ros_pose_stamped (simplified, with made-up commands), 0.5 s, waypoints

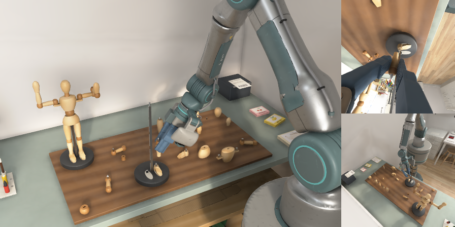R 480 267 124, 5 53 -85, -99 13 2, 18. Camera -488 465 844, 83 -20 -51, -23 -97 0
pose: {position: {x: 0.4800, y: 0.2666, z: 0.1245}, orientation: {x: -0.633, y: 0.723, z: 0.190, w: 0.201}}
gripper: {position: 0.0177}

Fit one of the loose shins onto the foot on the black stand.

pose: {position: {x: 0.4706, y: 0.2792, z: 0.1085}, orientation: {x: -0.633, y: 0.722, z: 0.193, w: 0.201}}
gripper: {position: 0.0134}
